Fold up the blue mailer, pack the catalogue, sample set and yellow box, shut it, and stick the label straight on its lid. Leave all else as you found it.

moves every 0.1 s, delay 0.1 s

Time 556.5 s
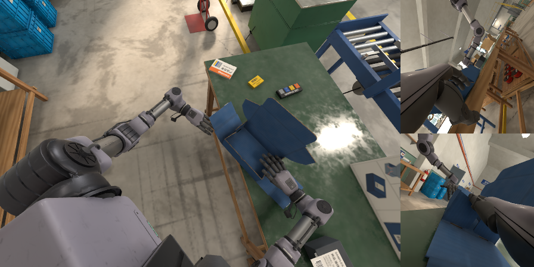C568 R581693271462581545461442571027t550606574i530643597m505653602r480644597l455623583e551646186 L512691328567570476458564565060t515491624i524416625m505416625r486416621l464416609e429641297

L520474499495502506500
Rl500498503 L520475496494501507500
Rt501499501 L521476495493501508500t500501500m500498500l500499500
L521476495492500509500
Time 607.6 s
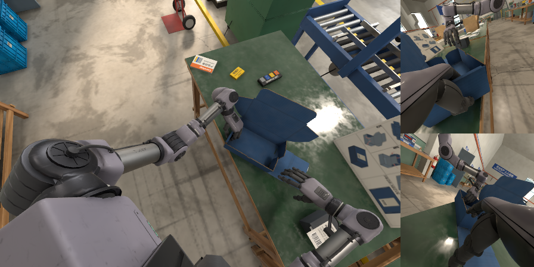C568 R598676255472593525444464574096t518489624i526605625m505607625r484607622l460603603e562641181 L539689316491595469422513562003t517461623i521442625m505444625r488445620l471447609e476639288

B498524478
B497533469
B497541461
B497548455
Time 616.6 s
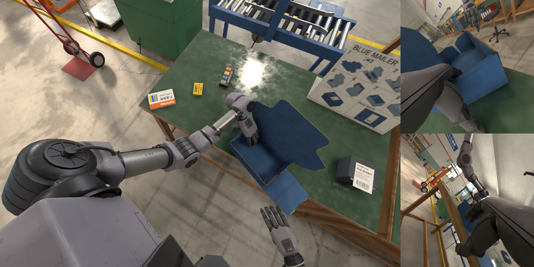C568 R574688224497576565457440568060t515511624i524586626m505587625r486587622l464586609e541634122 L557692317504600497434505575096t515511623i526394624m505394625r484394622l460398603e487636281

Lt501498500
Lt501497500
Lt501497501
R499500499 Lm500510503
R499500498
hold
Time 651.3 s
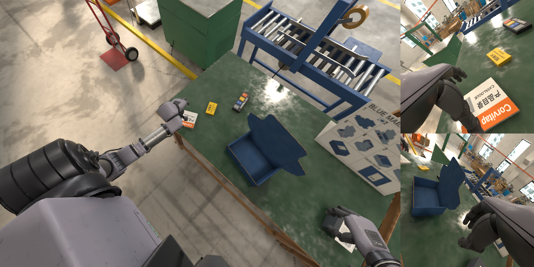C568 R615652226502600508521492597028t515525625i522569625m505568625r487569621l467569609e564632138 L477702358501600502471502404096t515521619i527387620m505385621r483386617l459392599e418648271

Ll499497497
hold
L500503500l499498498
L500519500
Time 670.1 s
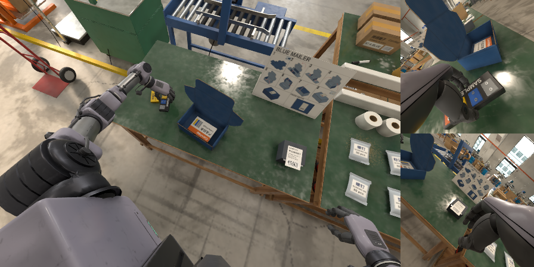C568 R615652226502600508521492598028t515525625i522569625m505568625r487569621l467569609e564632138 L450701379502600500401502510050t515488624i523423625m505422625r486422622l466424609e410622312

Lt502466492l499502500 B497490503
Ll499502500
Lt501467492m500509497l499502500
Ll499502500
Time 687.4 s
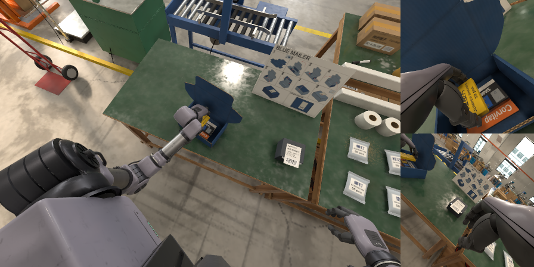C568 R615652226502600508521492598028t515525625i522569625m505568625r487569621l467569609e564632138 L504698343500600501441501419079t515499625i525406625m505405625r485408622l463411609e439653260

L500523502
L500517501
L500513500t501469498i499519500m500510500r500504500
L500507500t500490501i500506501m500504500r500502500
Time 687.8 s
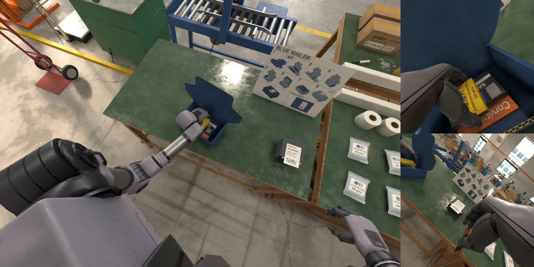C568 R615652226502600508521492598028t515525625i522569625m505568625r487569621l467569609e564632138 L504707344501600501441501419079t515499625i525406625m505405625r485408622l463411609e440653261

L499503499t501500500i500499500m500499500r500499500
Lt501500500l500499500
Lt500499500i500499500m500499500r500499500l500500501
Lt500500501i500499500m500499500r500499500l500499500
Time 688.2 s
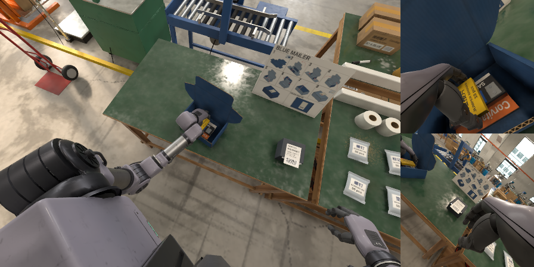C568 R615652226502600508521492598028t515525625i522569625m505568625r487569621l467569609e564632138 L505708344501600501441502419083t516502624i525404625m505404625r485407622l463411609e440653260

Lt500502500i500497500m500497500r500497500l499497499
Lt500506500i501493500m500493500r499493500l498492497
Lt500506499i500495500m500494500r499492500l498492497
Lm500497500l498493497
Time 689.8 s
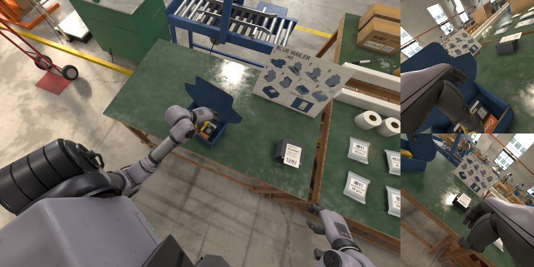C568 R607668228501600504530496595028t515525625i522569625m505568625r487569621l467570609e548644147 L513676326520598501415518450096t515509624i526398625m505397625r484397622l461400605e432653255

R491518502498502500500 L516471466500524490500
R491518503499502500500 L516471467500523490500
R491518502499503500500 L516470467500523489500
R491517501498503500500 L515472469500522489500
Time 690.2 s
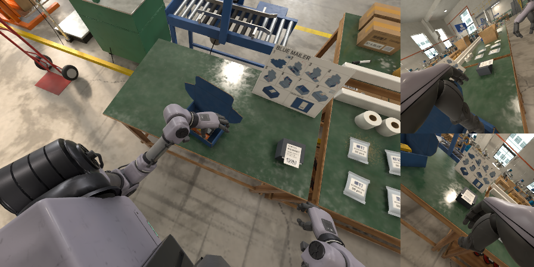C568 R603676228500600502534498594028t515525625i522569625m505568625r487569621l467569609e539649152 L520663310533594493407531482096t515509624i526398625m505397625r484397622l461400604e430653256

R494510501 L509484482500514493500
L504494493
hold
R500500500
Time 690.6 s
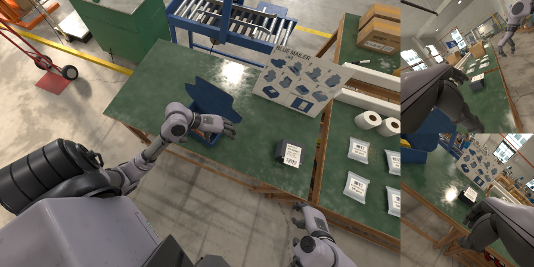C568 R601680228500600500536500593028t515525625i522569625m505568625r487569621l467569609e534651155 L523656303539591488408539498096t515509624i526398625m505397625r484397622l461400605e430653258

hold
hold
B499504503
B498514510
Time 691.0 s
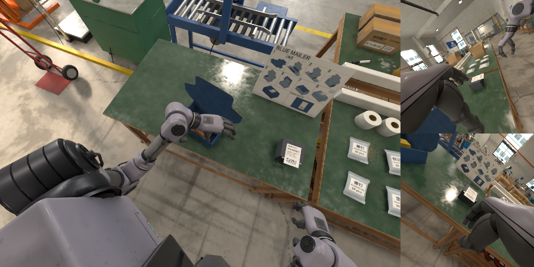C568 R601680228500600500535500594028t515525625i522569625m505568625r487569621l467569609e534651155 L523657303539591487408539498096t515509624i526398625m505397625r484397622l461400604e430653259

B495527521
B492541532
B490551539
B489556543
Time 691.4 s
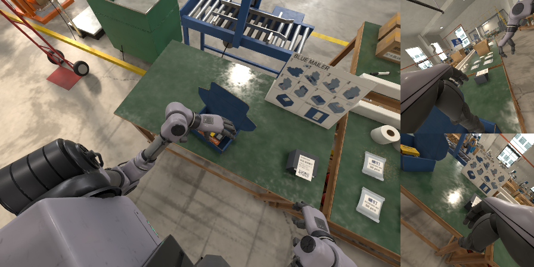C568 R601680228500600500535500594028t515525625i522569625m505568625r487569621l467569609e535650152 L523657303539591487408539498096t515509624i526398625m505397625r484397622l461400604e433653257

B489558545
B489554543
B491547537
B493538530
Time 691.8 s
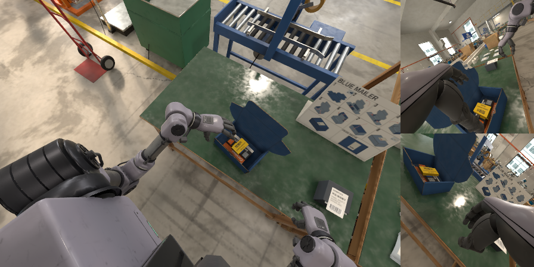C568 R601680229500600500535500593028t515525625i522569625m505568625r487569621l467570609e535651152 L523656304539591487408539498096t515509624i526398625m505397625r484397622l461400604e432653257

B495526520
B498512509
hold
hold
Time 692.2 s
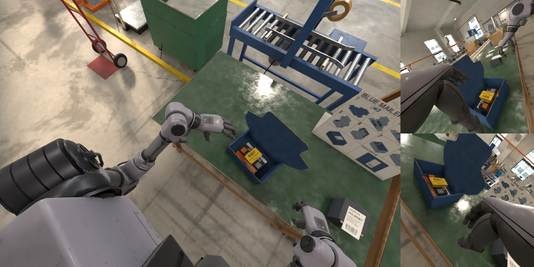C568 R601680229500600500536500593028t515525625i522569625m505568625r487569621l467569609e534651155 L523657304539591487408539498096t515509624i526398625m505397625r484397622l461400605e430653259

hold
hold
hold
hold
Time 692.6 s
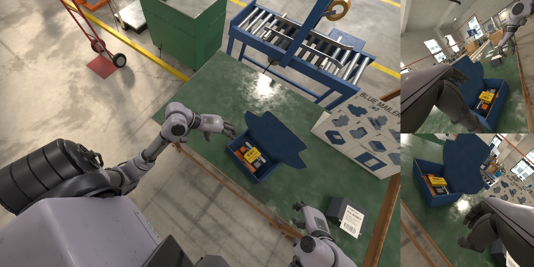C568 R601680229500600500535500594028t515525625i522569625m505568625r487569621l467569609e534651155 L523657304539591487408539498096t515509624i526398625m505397625r484397622l461400604e430653259

hold
Lt510494502i501495498m500498500
Lt540470499i502482492m500487499r499494499l500499499
Lt557441483i503473485m500468491r498483495l498493496
Lt545419463i503470479m500458481r497469486l497485489
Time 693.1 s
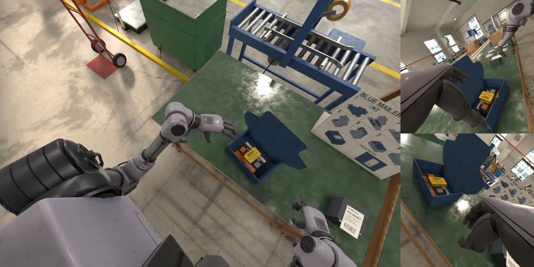C568 R601680229500600500535500594028t515525625i522569625m505568625r487569621l467569609e534651155 L523657304539591487408539498094t531500626i526391623m505393625r484396621l461400604e430653259

Lt503418453m500471484r497470483l496481484
Lm500486489l497487488
Lt480474485i501495495m500492492r499492492
Lt487491497i501496495r500497496l499496496
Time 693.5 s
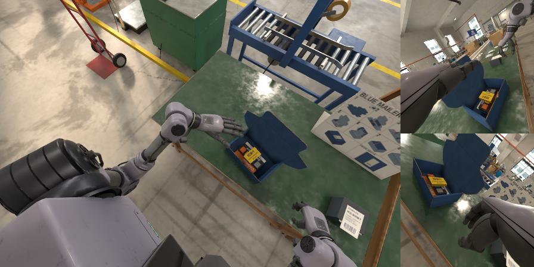C568 R601680229500600500535500593028t515525625i522569625m505568625r487569621l467569609e534651155 L523656304539591487408539498034t568405578i530361602m505352608r481361605l457383592e430653259

Lt493496498r500496495l499497497
Rt509504500i501508501m500503501 Li500500499r500496496
Rt535521494i503529499m500518504r499510502l499502500 Lt499499499i500501500l499498497
Rt549540480i505552488m500549500r498526502l497513499 Li500497496r500499499
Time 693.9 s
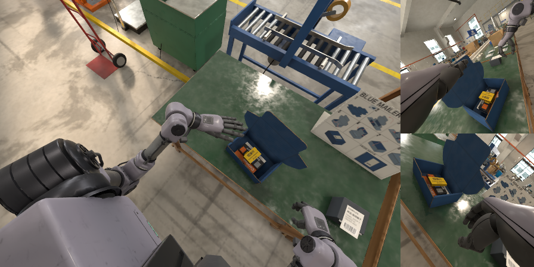C568 R601680229500600500535500593028t517526625i523571625m505569626r487569621l467569609e534651155 L523657304539591487408539498028t555396574i530360601m505346602r480356599l456379587e430653259

Rt540555464i506557477m500565488r495555492l493532493
Rt505558457i504539479m500557478r494562477l490544481
Rt489540470r495544476l493532482
Rt488518486i501509491m500513490r498520484l496517487
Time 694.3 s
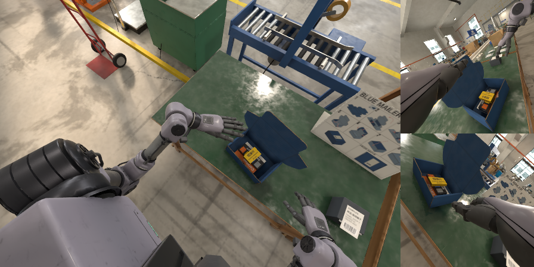C568 R601680229500600500535500593040t571573598i528628610m505628622r483612620l462593606e534651155 L523657304539591487408539498028t556396574i530360601m505346602r480355598l456380588e430653259

Rt495505497i501506493m500509491r499507493l499506494
Rt496503498l499505494 L501500500
L516498499500508497500
Rr500501499 L536495498501517493500
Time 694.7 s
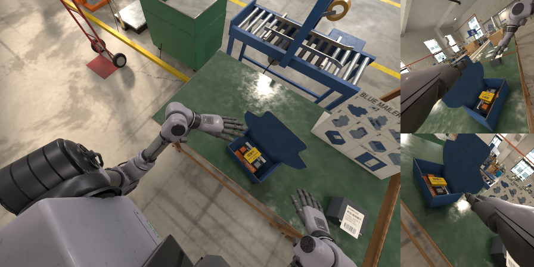C568 R601680229500600500535500593030t558602576i530643597m505652603r480645598l456620588e534651155 L524657304539591487408539498028t556396574i530360601m505346602r480355598l456380588e430653258

Rr500500499 L547493499501521490500
Rr500499500 L548493499501522490500
L548495503501520491500
L549496508501516492500
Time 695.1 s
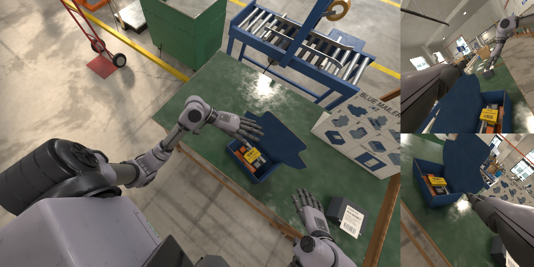C568 R601680229500600500535500593029t555604575i530643597m505654602r480644598l456622585e534651155 L542654302545586476417550525028t556396574i530360601m505346602r480355598l456380588e449652268

L546498518501510495500
L542501527
L531509525500500500500
L519517516
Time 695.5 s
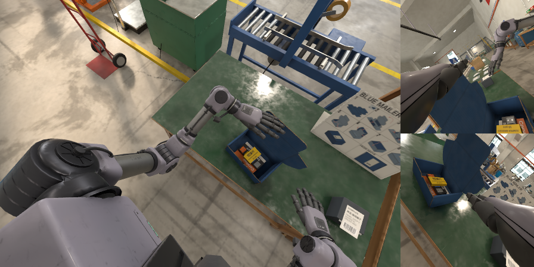C568 R601680228500600500535500593029t555604575i530643597m505654602r480644597l456622585e534651155 L560653308547583469427556539028t556396574i530360601m505346602r480355598l456380588e470645280

L505519505
L494516496
R500500499 L491515494l500499498
L492518495l500499499
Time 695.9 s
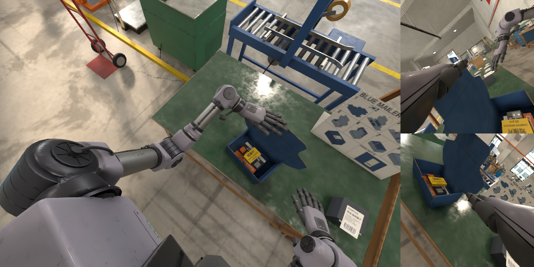C568 R601680229500600500535500594029t555604575i530643597m505654602r480644597l456622585e534651155 L567659313547583469427556539028t556396574i530360601m505346602r480355598l456378586e472643282

L490520493l500501500
L484522488r500501501l500502502
L480526485l501503504
L477533483l501505507
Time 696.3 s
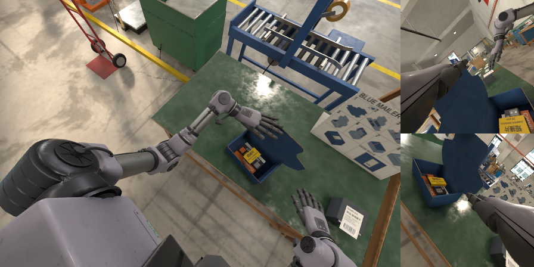C568 R601680229500600500535500594029t555604575i530643597m505654602r480644597l456622585e534651154 L563663310551582472429558540028t556396574i530360601m505346602r480352594l454372577e468646278

L477539483r501504505
L480537484r501505506l502507509
R500499500 L488531491r500502502l501505505
L494533496l501503502
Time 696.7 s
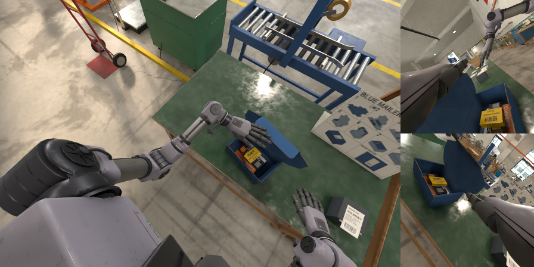C568 R601680228500600500535500594029t555604575i530643597m505654602r480644597l456622585e534650155 L555675304549582471428557539028t556396574i530360601m505346602r480356598l456378585e460650272

L501533502r500499499l500502501
L508530507r500499499l500501499
L508520507l500500498
Ll500499497
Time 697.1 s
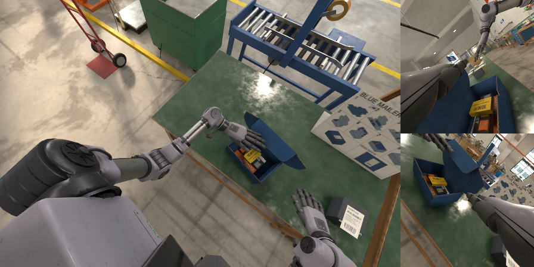C568 R601680228500600500535500593029t555604575i530643597m505654602r480644597l456622585e534650154 L555688304548582470427557539028t556396574i530360601m505346602r480356598l456380588e461649274

Ll500498496
R500500500500501500500 Ll499497495
R500500500 Ll499497494
L498500500i500501500l499497494
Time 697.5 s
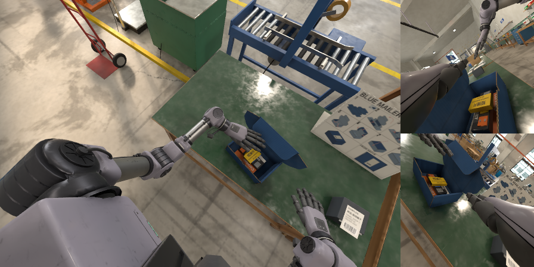C568 R601680228500600500536500593029t555604575i530643597m505654602r480644597l456622585e534650155 L556690305547583470427556539028t556396574i530360601m505346602r480356598l456379586e462649275

L483493498i500497496l499497493
L465485497500499501500l499497494
L456484505500495505500l499497494
L458486515501490510500l500500497
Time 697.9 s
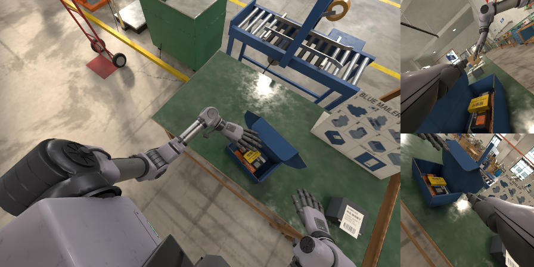C568 R601680228500600500536500593029t555604575i530643597m505654602r480644597l456622585e534650155 L549686304547583470426555538027t556396574i530360601m505346602r480356598l455374579e454651273

L465490525503486513500l501502502
L471494530504484515500l501503506
L473496531504484516500i500501500l501503507
L474496532504483516500i500497496
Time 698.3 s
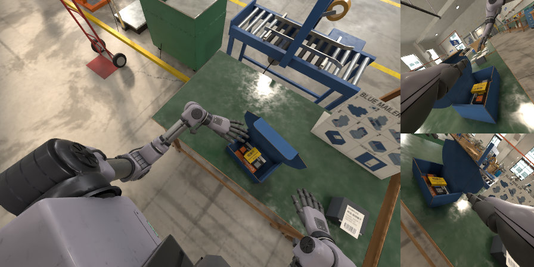C568 R601680228500600500536500593029t555604575i530643597m505654602r480644597l456622585e534650155 L534682312538591480413542526028t556396574i530360601m505346602r480356598l455374578e439652273

L474496533505483516500l501503504
L474497533505483516500
L475497533505483516500
L475497533505483516500i500501500
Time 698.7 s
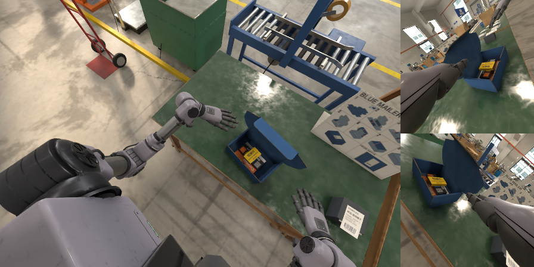C568 R601680228500600500536500593029t555604575i530643597m505654602r480644597l456622585e534650155 L520681329515599494401516501028t556396574i530360601m505346602r480356598l456378585e435651276

L483498522503489511500i500497496
L493499509501496505500
hold
L501500500501500500500
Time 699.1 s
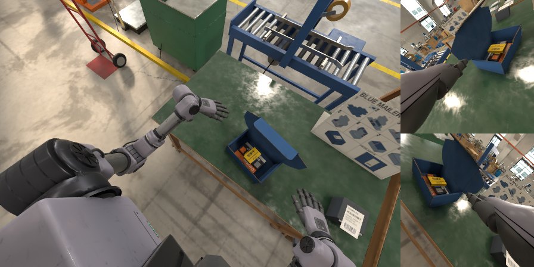C568 R601680228500600500536500593029t555604575i530643597m505654602r480644597l456622585e534651155 L511680338500600499401500485028t556396574i530360601m505346602r480356598l456378585e435650279

hold
R501500501 L501500500i500501500
R509502516500505500500 L518503505500495500500i500497496
R520505536500510500500 L539505511500489500500
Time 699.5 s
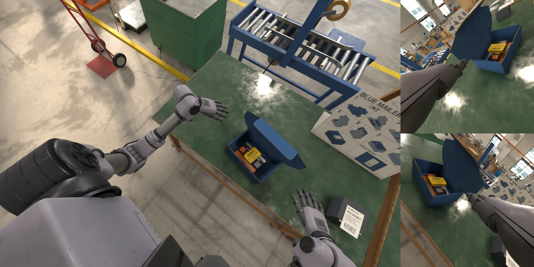C568 R601680228500600500536500593029t555604575i530643597m505654602r480644597l456622585e534651155 L512680338500600500401500485028t556396574i530360601m505346602r480356598l456378585e435650278

R525504546500511500500 L550504514500488500500
R523503544500510500500 L548503513500490500500
R516503535500508500500 L539503508501493500500i500501500
R511502528500505499500 L531501504501495500500i500497496
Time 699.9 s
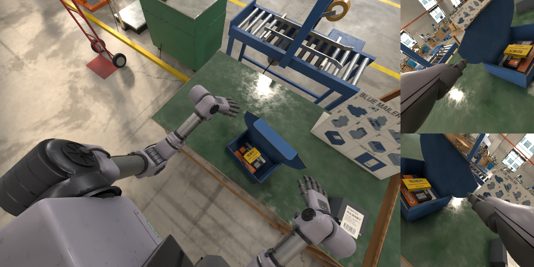C568 R610682245499600500550500587029t555604575i530643597m505654602r480644597l456622585e535652179 L530682344500600499405500469028t556396574i530359600m505346602r480356598l456378585e458649276

R498500516500503499500 L516500494
R482500504 L500500482500499500500
R473502494 L488502475
R472502491500498500500i500499501 L486501474500501500500i500501500
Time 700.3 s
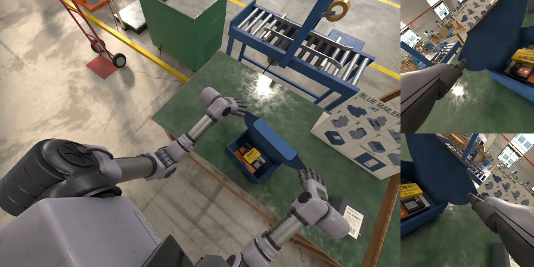C568 R609682253500600500555500584029t555604575i530643597m505654602r480644597l456622585e532651189 L538682342500600500407500464028t556396574i530359601m505346602r480356598l456378585e466648272

R475501496499490500500 L490501477500509500500i500497497
R479501499499481500500i500501500 L494501481500519501500
R489501505499475500500i500501499 L502501489500525501500i501496494
R499501510499474500500 L511501497500526500500i500497495
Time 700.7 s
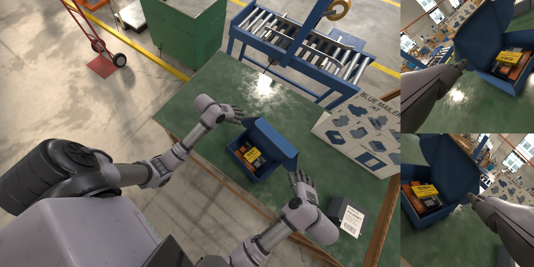C568 R599682250500600501544499590029t555604575i530643597m505654602r480644597l456622585e525653185 L533682332500600500403500476028t556396574i530360601m505346602r480356598l456378585e461651266

R506499517499474501500 L520499501500526500500i500497495
R506499523500475501500i500502498 L524499501499525501500i501496494
R505500517500484500500i500501499 L518499501499516500500i501495493
R502500507500494500500i500502498 L506499501500506500500i501495493
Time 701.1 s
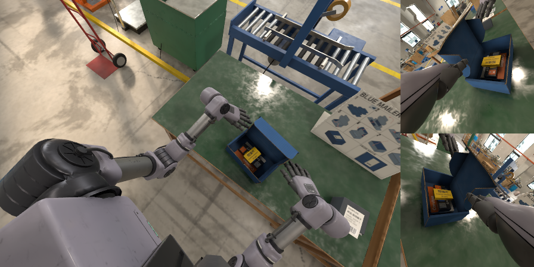C568 R600682257500600500507500600028t555604575i530642598m505654602r480644597l456622585e536650189 L540682331500600500401500514028t556396574i530360601m505346602r480356598l456378585e468647276

Li500497495
R498501499 Li500500499m500497497
Rm500502497 Lm500497497
R500500499m500503496 L500501500i500500499m500497496
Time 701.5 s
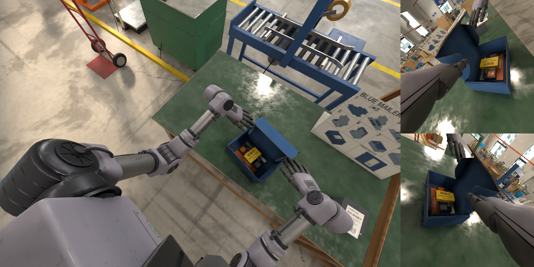C568 R601682259500600500502500600028t555604575i530643597m505652604r480644597l456622585e538650190 L541682332500600500402500519027t556396574i530358599m505349604r480356598l456378585e469646277

R512500491499498500500 L494500513500502500500i500500499m500497496
R528500481499495500500m500503497 L487500531500505500500i500497496m500497496
R538499484500494500500 L493499540500506500500i501496494
R541498493500494500500m500499501 L503499542500506500500m500500501
